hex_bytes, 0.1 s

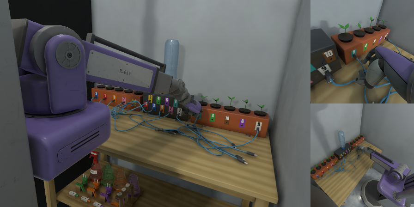R 204 372 1021, -5 88 47, 100 2 5, 7, tips 17 28 104, 18 67 105, 7 34 80, -8 30 74, -18 31 66. Base. Camera 444, 1 30 96, 100 -5 0

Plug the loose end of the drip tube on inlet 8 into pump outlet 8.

7DF7A57F98887E4707EBD800800800800800800800800800800800800800800800800800800
